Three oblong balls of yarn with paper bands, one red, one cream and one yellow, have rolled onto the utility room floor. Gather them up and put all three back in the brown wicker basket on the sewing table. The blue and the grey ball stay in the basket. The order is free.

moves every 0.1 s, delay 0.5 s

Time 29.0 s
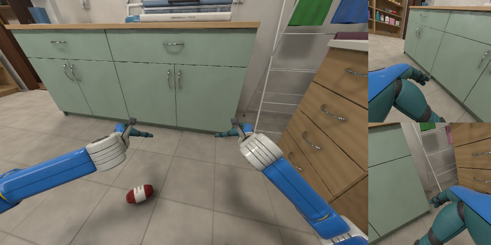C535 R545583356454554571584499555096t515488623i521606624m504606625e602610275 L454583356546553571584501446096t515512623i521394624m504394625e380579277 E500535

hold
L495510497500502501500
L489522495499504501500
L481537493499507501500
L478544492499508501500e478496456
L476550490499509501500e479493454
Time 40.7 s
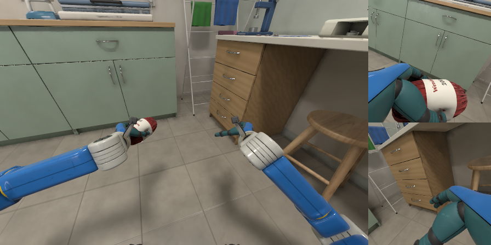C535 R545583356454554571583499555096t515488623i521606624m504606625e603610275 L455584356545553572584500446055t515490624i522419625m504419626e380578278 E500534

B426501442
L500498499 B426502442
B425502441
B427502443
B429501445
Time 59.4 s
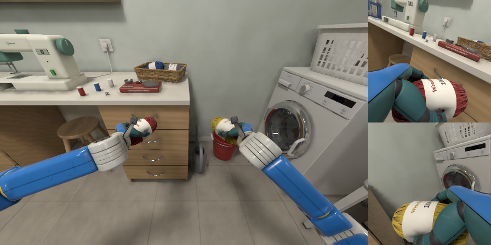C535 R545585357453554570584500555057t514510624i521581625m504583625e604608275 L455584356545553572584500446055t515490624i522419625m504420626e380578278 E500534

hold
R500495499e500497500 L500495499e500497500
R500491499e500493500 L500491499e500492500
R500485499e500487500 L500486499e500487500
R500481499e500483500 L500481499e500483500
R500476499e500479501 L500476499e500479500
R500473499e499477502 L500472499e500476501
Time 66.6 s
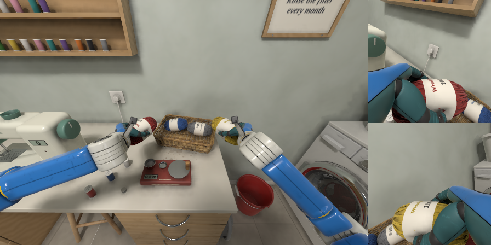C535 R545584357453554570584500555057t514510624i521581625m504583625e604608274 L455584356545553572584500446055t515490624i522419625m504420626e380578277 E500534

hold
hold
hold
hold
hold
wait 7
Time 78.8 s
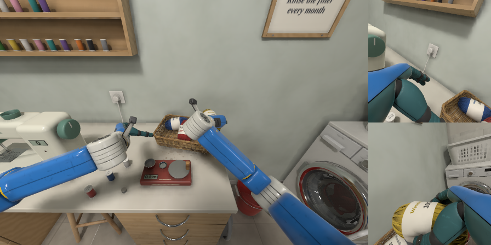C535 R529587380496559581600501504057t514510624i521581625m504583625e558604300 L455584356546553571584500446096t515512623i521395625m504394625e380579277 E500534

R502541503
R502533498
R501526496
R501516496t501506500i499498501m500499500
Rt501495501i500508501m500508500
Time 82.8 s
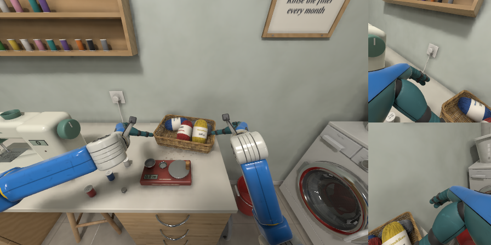C535 R544584358456553572585500552096t515488623i521606624m504606625e572628270 L455584356546553571584500446096t515512623i521395625m504394625e380579277 E500534

hold
hold
hold
hold
hold
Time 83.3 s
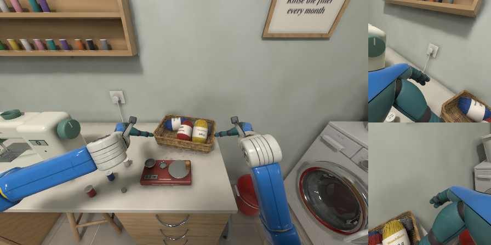C535 R545584357454553571583500555096t515488623i521606624m504606625e573628269 L455584356546553571584500446096t515512623i521395625m504394625e380579277 E500534

hold
B499499498
B498498493
B496496485
R502498498 B493494478
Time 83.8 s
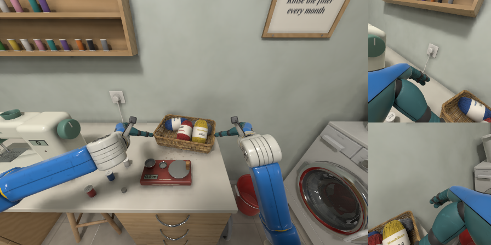C535 R545584357454553571584500555096t515488623i521606624m504606625e573628270 L455584356546553571584500446096t515512623i521395625m504394625e380579277 E500534

B491491471
B489490464
B487488457
B484486450
B483485444
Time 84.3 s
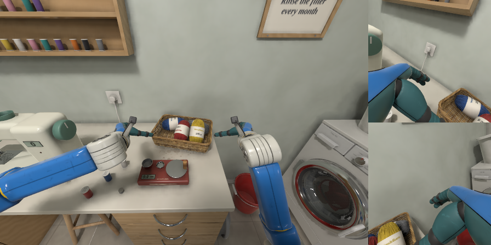C535 R545584357454553571584499555096t515488623i521606624m504606625e573628269 L455584356546553571584500446096t515512623i521395625m504394625e381579277 E500534

B481484439
B479482434
B477480428
B476480425
B475479420
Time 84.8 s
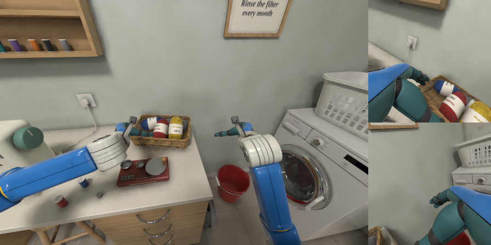C535 R546584357454553571584500555096t515488623i521606624m504606625e573628269 L455584356546553571584500446096t515512623i521395625m504394625e381579277 E500534

B473478417
B473477415
B472477413
B472476411
B471476411
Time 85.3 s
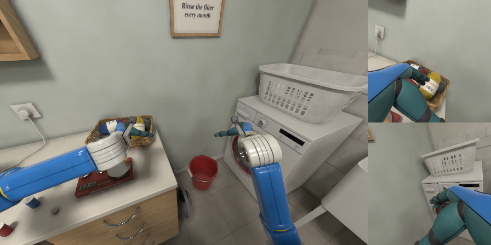C535 R545584357454553571584500555096t515488623i521606624m504606625e573628269 L455584356546553571584500446096t515512623i521395625m504394625e381579277 E500534

B471476411
B471477410
B472477411
B473477414
B473477415
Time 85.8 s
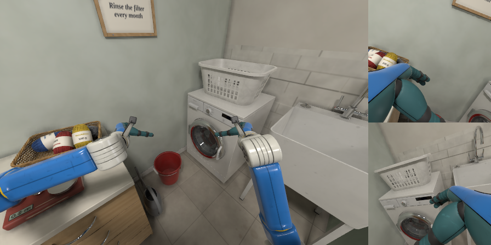C535 R545584357453553571583500555096t515488623i521606624m504606625e572628269 L455584356546553571584500446096t515512623i521395625m504394625e380579277 E500534

B474479420
B475479422
B476480426
B478481430
B479482435
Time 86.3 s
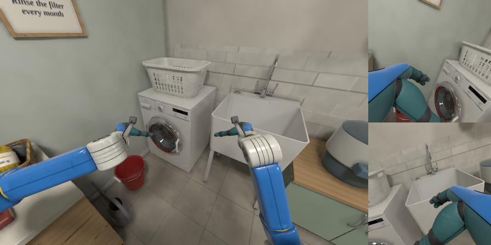C535 R545584357453553571583500555096t515488623i521606624m504606625e572628269 L454584356546553571584500446096t515512623i521395625m504394625e380579277 E500534

B481484440
B483486447
B486487452
B488488459
B490491466
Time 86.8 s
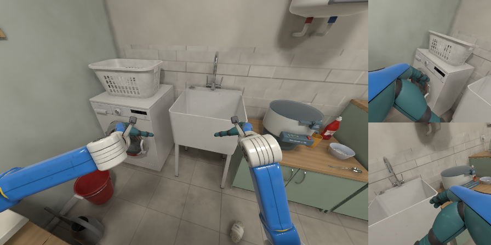C535 R545584357453553571583500555096t515488623i521606624m504606625e572628270 L455584356546553571584500446096t515512623i521395625m504394625e380579277 E500534

B491493473
B494494480
B496496487
hold
hold
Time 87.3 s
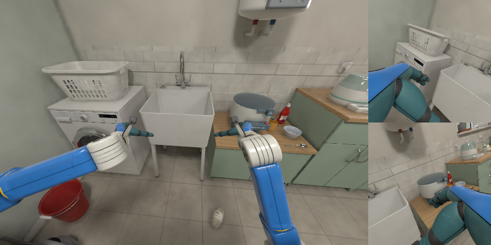C535 R545584357453553571583500555096t515488623i521606624m504606625e572628270 L454584356546553571584500446096t515512623i521395625m504394625e380579277 E500534

hold
hold
hold
hold
hold
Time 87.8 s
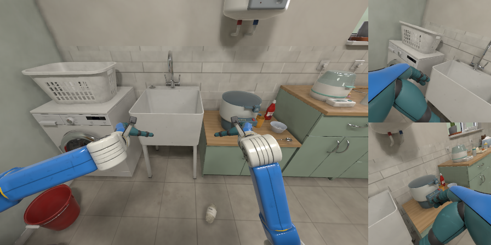C535 R545584357453553571584500555096t515488623i521606624m504606625e572628270 L454584356546553571584500446096t515512623i521395625m504394625e380579277 E500534

hold
hold
hold
hold
hold
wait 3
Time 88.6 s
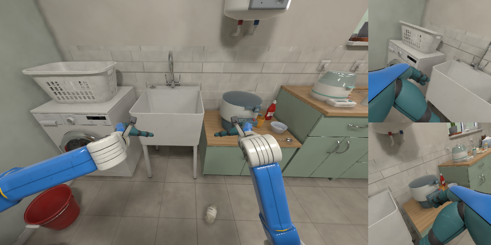C535 R545584357454553571584500555096t515488623i521606624m504606625e573628270 L455584356546553571584500446096t515512623i521395625m504394625e380579277 E500534

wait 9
R501500499 L501499499
R501503499e500504500 L501502499e500504500
R500507499e500508501 L500507499e500509500
R500512499e500514502 L500513499e500514500
R500517499e500518501 L500517499e500519500
R501522499e500523499 L501522499e501523500
R501526499e500525496 L501526499e501526499
R501527499e500526495 L501527499e501527499
R500525499e500524498 L500524499e500525499
R500524499e500524499 L500523499e500524500
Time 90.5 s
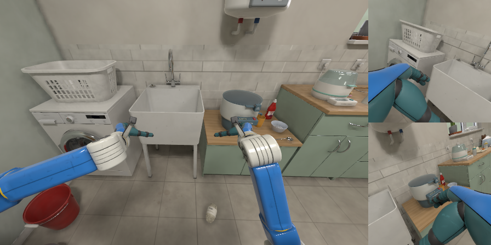C535 R545584357454553571584500555096t515488623i521606624m504606625e573628270 L455584356546553571584500446096t515512623i521395625m504394625e380579277 E500534

R501522499e500523500 L500522499e500524500
R501522499e500523501 L501522499e501524501
R501521499e499523501 L501521499e501523501
R500522499e500523500 L501522499e500523501
R500522499e500523500 L500522499e500523500
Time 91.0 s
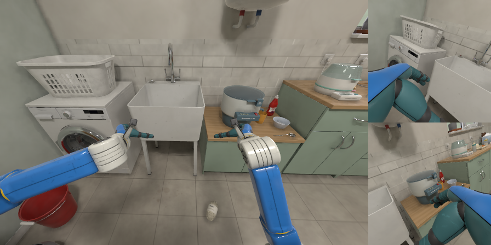C535 R545585357454553571584500555096t515488623i521606624m504606625e573629268 L455586356546553571584500446096t515512623i521395625m504394625e380580277 E500534

R500521499e500522501 L500520499e500523500
R501522499e500523500 L500521499e500523500
R501522499e500523501 L501521499e500524501
R501522499e500523501 L501522499e500524501
R501522499e500523501 L501522499e501524500
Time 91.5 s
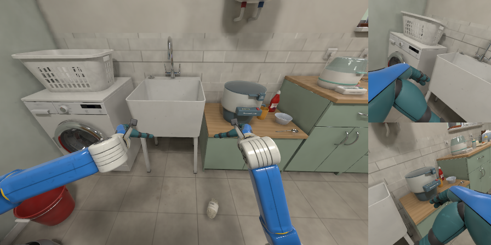C535 R545586357454553571584500555096t515488623i521606624m504606625e573629268 L455586356546553571584500446096t515512623i521395625m504394625e380580277 E500534

R501522499e499524501 L500522499e500524500
R500522499e499524501 L500522499e500524501
R500522499e500524501 L500522500e500524500
R500522499e500523500 L501522499e501524501
R501522499e500523499 L501522499e501524500
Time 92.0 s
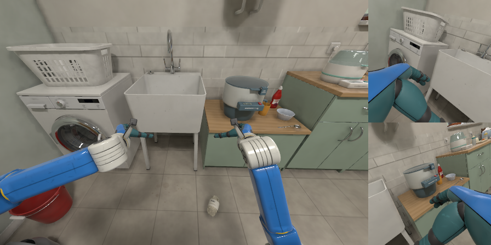C535 R545586357454553571584500555096t515488623i521606624m504606625e573629268 L455586356546553571584500446096t515512623i521395625m504394625e380580277 E500534

R500521500e500522501 L501520499e500522500
R501522499e500523501 L500522499e500523500
R500522499e500523501 L500522500e500523501
R501522499e500523501 L500522499e500524500
R500519500e500522503 L501518499e500522501
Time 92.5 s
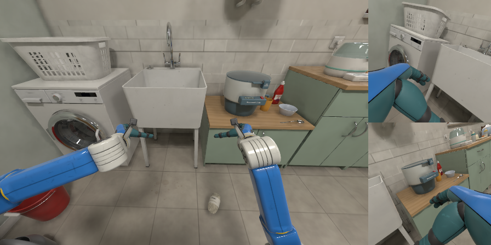C535 R545585357454553571584500555096t515488623i521606624m504606625e573629268 L455585356546553571584500446096t515512623i521395625m504394625e380580277 E500534

R501515499e500520506 L501515499e500520502
R500510499e499514505 L500509500e500514502
L500505499
hold
R501499499
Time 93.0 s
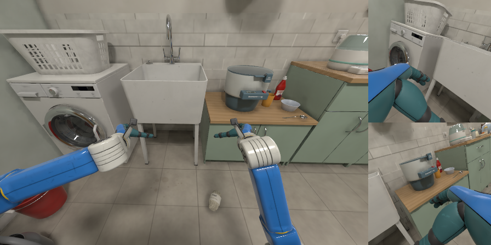C535 R545585357454553571584500555096t515488623i521606624m504606625e573628269 L455585356546553571584500446096t515512623i521395625m504394625e380580277 E500534

hold
hold
hold
hold
hold
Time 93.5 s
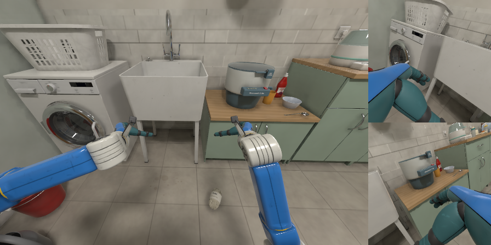C535 R545584357454553571584500555096t515488623i521606624m504606625e573628270 L455584356546553571584500446096t515512623i521395625m504394625e380579277 E500534

R500502499e500503500 L501501500e500502501
R500506499e500507500 L501505500e500507501
R500511499e500513500 L500511499e500513500
R501516500e500517501 L500516499e500518500
R501521500e500522500 L500521499e500522500
R501525500e500525498 L501525500e500525500
R500529499e500526494 L501528500e500527499
R500527499e500526495 L501527499e500527499
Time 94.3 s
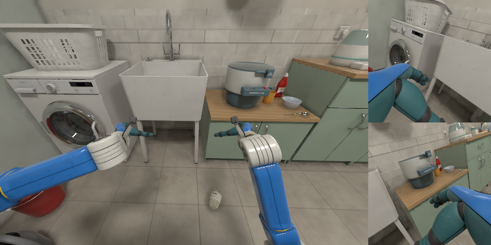C535 R545584357454553571584500555096t515488623i521606624m504606625e573629270 L455584357546553571584500446096t515512623i521395625m504394625e380580277 E500534

R500523499e500524499 L500523499e500525499
R500521499e500523501 L500521499e500524500
R500522499e500523500 L500521499e500523500
R501521499e500523500 L500521499e500523500
R501522499e500523500 L500521499e500523500
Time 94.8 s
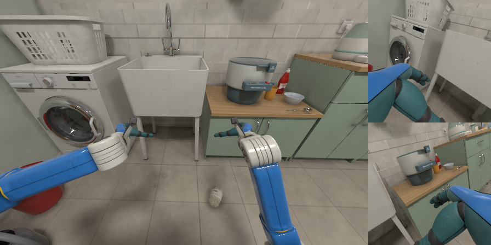C535 R545586357454553571584500555096t515488623i521606624m504606625e573630268 L455586357546553571584500446096t515512623i521395625m504394625e380581277 E500534

R500523499e500524500 L500523499e500524500
R500523500e500524501 L501522500e500524501
R500522500e500524501 L501522500e501524501
R501523500e500524500 L501523500e500525500
R501522499e500524500 L500522499e500524500
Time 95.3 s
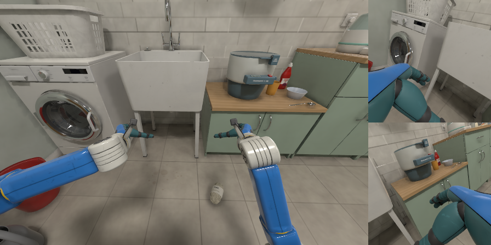C535 R545585357454553571584500555096t515488623i521606624m504606625e573630268 L455586356546553571584500446096t515512623i521395625m504394625e380581277 E500534

R501522499e500524500 L500522499e500524500
R500522499e500524500 L500522499e500524500
R500523499e500524499 L500523499e500524500
R500523500e500523500 L500522499e500524500
R500522500e500523500 L500522499e500524500
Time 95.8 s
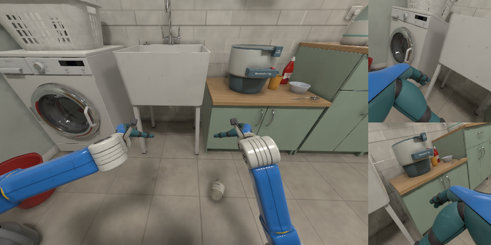C535 R545586357454553571584500555096t515488623i521606624m504606625e573630268 L455586357546553571584500446096t515512623i521395625m504394625e380581277 E500534

R500520500e500522501 L501520500e500522501
R500520499e500522500 L501520500e500522501
R501521499e500523500 L501520500e500522501
R501522499e500523500 L500522499e500524500
R501522499e500524500 L500522499e500524500
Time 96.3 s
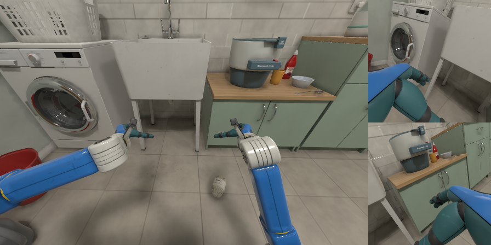C535 R545586357454553571584500555096t515488623i521606624m504606625e573630268 L454586356546553571584500446096t515512623i521395625m504394625e380581277 E500534

R500520500e500523502 L500520499e500523500
R500516500e500520506 L500515500e500520502
R500511500e500515505 L500511500e500515502
R500505499e500509503 Le500508501
L501501499
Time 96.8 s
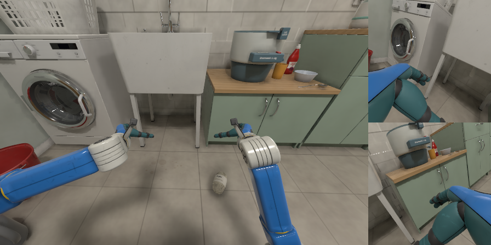C535 R545585357454553571584500555096t515488623i521606624m504606625e573630268 L455586357546553571584500446096t515512623i521395625m504394625e380581277 E500534

hold
hold
hold
hold
hold
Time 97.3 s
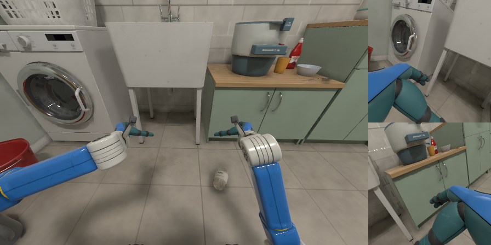C535 R545583357454553571584500555096t515488623i521606624m504606625e573628270 L455583357546553571584500446096t515512623i521395625m504394625e380579278 E500534

B500497494
B499492483
B498486470
B497481458
B496476447
B495471437
B495467428
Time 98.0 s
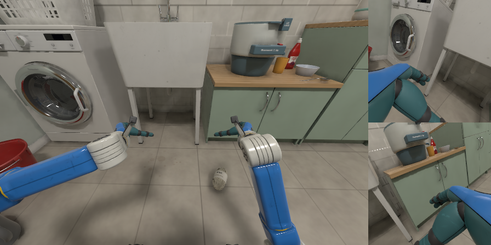C535 R545583357454553571584499555096t515488623i521606624m504606625e573628270 L455584357546553571584500446096t515512623i521395625m504394625e381579278 E500534

B494464422
B493463419
L500498499 B493463418
B494464420
R500499500 B494466424
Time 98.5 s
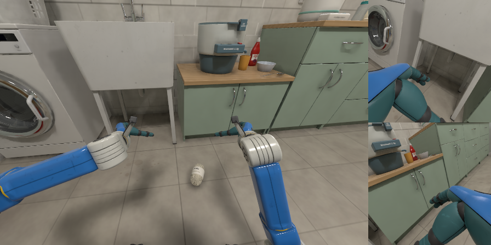C535 R545584357454553571584500555096t515488623i521606624m504606625e573628270 L455584357546553571584500446096t515512623i521395625m504394625e381579278 E500534

B494468429
B495471438
B497476449
B498482460
B498488473
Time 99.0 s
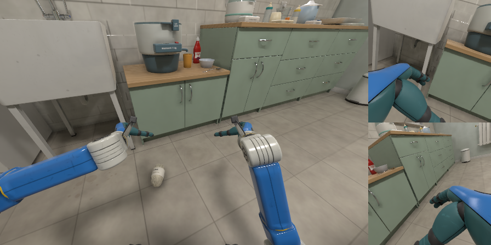C535 R545584357453553571583500555096t515488623i521606624m504606625e573628270 L455584356546553571584500446096t515512623i521395625m504394625e380579277 E500534

B499494486
hold
hold
hold
hold
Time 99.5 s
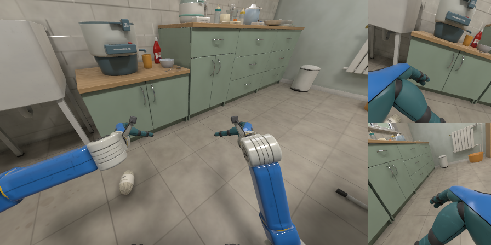C535 R545584357453553571583500555096t515488623i521606624m504606625e572628270 L454584357546553571584500446096t515512623i521395625m504394625e380579278 E500534

hold
hold
hold
hold
hold
hold
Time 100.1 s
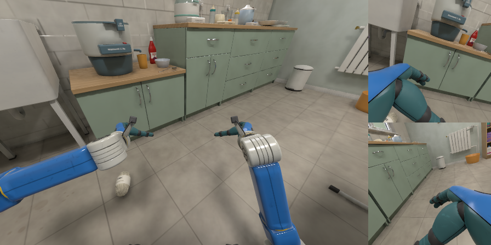C535 R545584357454553571584500555096t515488623i521606624m504606625e573628270 L455584357546553571584500446096t515512623i521395625m504394625e380579278 E500534

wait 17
L495510497500497500500
L489522495500494500500
L483537492499491500500
L479544490499488500500e497519483
L476550489499487501500e501528479
L475551489499486501500e507542472
L476552489499486500500e514554465
L475553488499486500500e517552462
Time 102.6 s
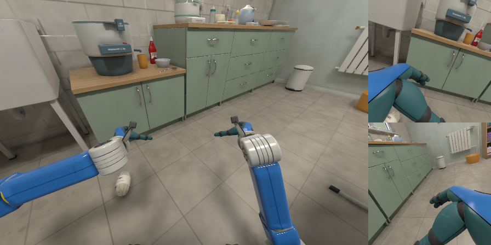C535 R545584357454553571584500555096t515488623i521606624m504606625e573628270 L451591355541553574587500452096t515512623i521395625m504394625e380583274 E500534

L475553488499486500500e518546462
L475552489499486501500e517536466
L475552489499486501500e520533467
L475553489499486501500e524533466
L476552489499486500500e525530469
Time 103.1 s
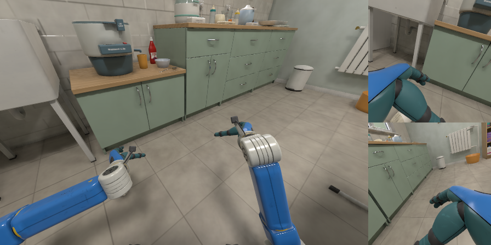C535 R545584357454553571584500555096t515488623i521606624m504606625e573628270 L439617350524555580596499472096t515512623i521395625m504394625e383602260 E500534

L475553489499486500500e527527471
L476551490500486500500e529524475
L476551490500486500500e533525476
L477549490499487501500e536523480
L478546490499488501500e535520484
